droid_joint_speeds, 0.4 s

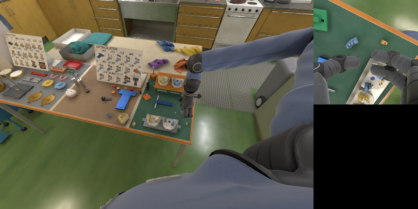R joints 94 65 -116 130 -71 -13 -15, 517 -365 82, 0 1 -100, -98 21 0, 20, tips 0 -22 158, 15 20 160, -15 20 160. Torso joints 794. Base. Head -20 52. Camera 126 -34 782, 58 -21 -79, -34 -94 0

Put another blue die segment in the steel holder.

[0.02, 0.03, -0.02, -0.06, 0.01, 0.02, -1.65, 0.87, 0.000, 0.000, 0.000, 0.000, 0.000, 0.000, 0.000, 0.000, 0.000, 0.001, 0.000, 0.000, 0.000, 0.00, 0.00]
